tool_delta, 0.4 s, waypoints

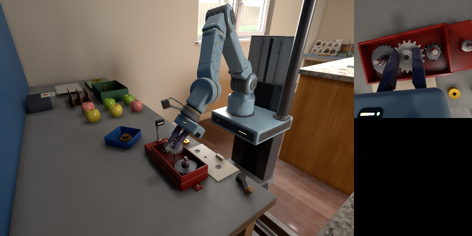R -17 325 526, -56 74 -37, -54 1 84, 22. Camera 1214, 0 42 91, 100 1 0

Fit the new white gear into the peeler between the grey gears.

R482500520500500500490
